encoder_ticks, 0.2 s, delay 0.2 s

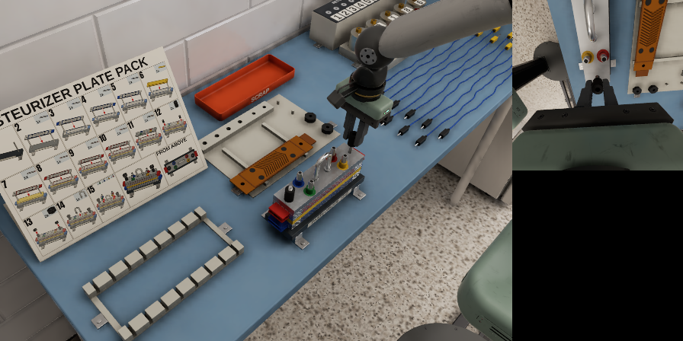R joints -24 19 -9 113 4 49 -78, 476 121 1014, 0 0 -100, 100 -1 0, 19. Torso joints 549. Base. Camera 95 825 1724, 47 -50 -73, -70 -71 4
1779,2262,1940,3331,2092,2602,1165,19,549,0,0,2048

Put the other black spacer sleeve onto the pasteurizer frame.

1784,2263,1940,3330,2094,2601,1159,0,548,0,0,2048
